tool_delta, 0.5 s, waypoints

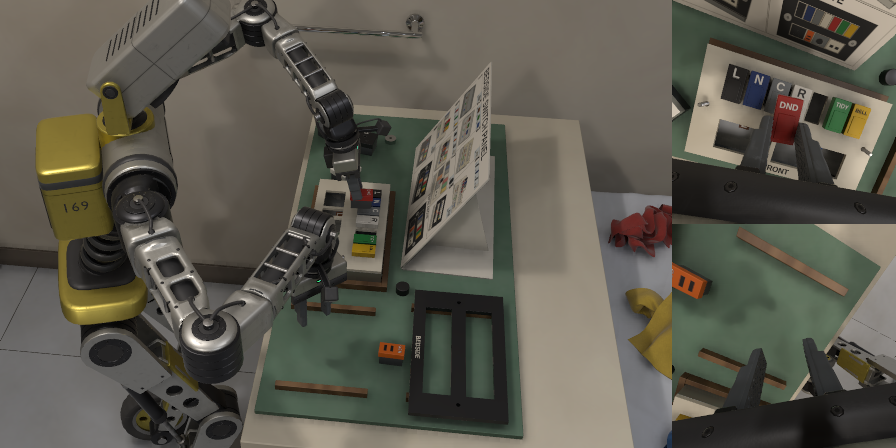R -30 1181 1060, 0 100 0, -83 0 -55, 40. L 54 1172 1400, 23 97 0, -3 1 -100, 25. Base. Camera 1311, 1 67 74, 100 -1 0

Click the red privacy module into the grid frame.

L505546519498502509475
